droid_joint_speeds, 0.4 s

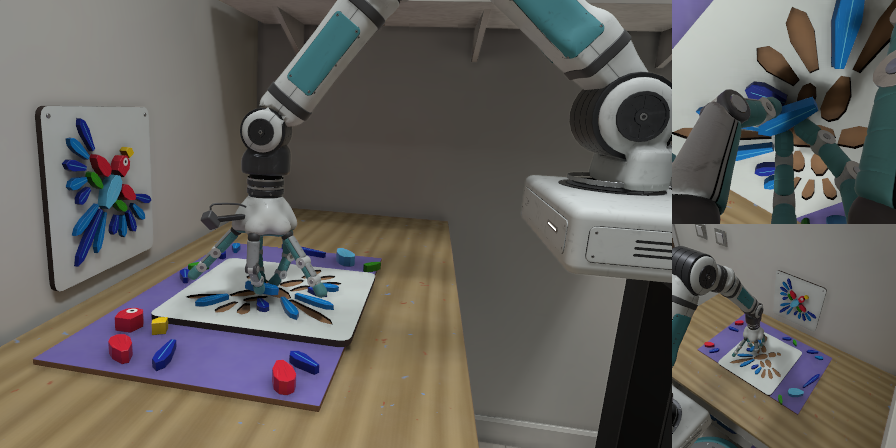R joints -5 39 104 1 37 97, 590 47 56, 0 1 -100, -5 -100 -1, 20, tips 0 -17 147, 110 -36 132, 10 15 146, -11 15 147, -109 -36 132. Torso joints 689. Base. Camera 335 817 350, 17 -96 -23, -98 -18 5

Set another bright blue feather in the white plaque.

[0.48, -0.19, 0.38, 0.00, -0.18, -1.97, 0.90, 0.000, 0.000, 0.000, 0.000, 0.000, 0.000, 0.000, 0.000, 0.000, 0.000, 0.000, 0.000, 0.000, 0.000, 0.000, 0.000, 0.000, 0.000, 0.000]
